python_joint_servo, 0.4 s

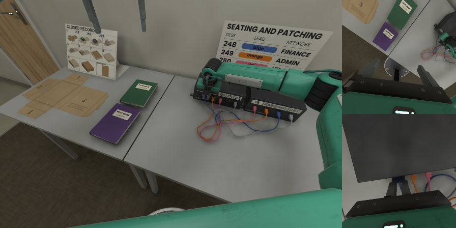R joints 85 41 -97 87 -108 75 -104, 700 -277 53, 23 -11 -97, -45 -89 0, 13. L joints 112 20 -74 81 -72 115 -113, 572 70 454, 0 0 -100, 0 -100 0, 110. Torso joints 545. Base. Camera 132 -10 584, 66 -8 -75, -12 -99 0
right.servo_j([1.483, 0.723, -1.693, 1.511, -1.879, 1.312, -1.818])
right.gripper.move(0.013)
left.servo_j([1.947, 0.352, -1.295, 1.408, -1.259, 2.011, -1.966])
left.gripper.move(0.110)
torso.move(0.545)
base.move(0.000, 0.000, 0.000)

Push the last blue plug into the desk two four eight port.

right.servo_j([1.480, 0.712, -1.692, 1.473, -1.880, 1.299, -1.842])
right.gripper.move(0.000)
left.servo_j([1.945, 0.348, -1.297, 1.399, -1.262, 2.011, -1.972])
